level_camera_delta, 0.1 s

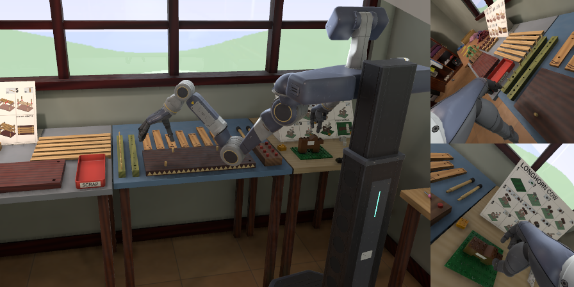R 481 675 1793, 0 100 1, -21 -1 98, 25, tips 15 19 124, 15 74 125, 7 43 74, -10 40 66, -22 39 59. L -211 637 1531, 0 100 0, 99 0 -13, 96, tips 15 12 123, 21 -106 124, 4 -106 125, -13 -107 122, -28 -104 102. Base. Camera 804, 1 39 92, 100 -3 0

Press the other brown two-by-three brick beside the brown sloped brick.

R500493500500500500499t500500500i500501500m499500499r500500500l500500500 L500500500 B500500500
